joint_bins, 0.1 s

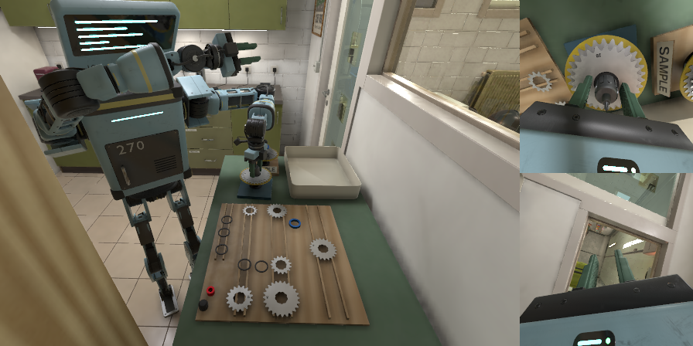R joints 131 -12 -82 73 108 -8 67, 322 356 579, 3 100 2, -54 0 84, 29. L joints 76 89 -74 134 -96 84 -109, 285 386 98, -1 0 -100, -43 90 0, 48. Torso joints 506. Base. Camera 1045 -98 688, -69 46 -55, 55 84 1

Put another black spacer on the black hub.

128 128 128 128 128 128 128 68 128 128 128 128 128 128 128 131 128 128 128 128
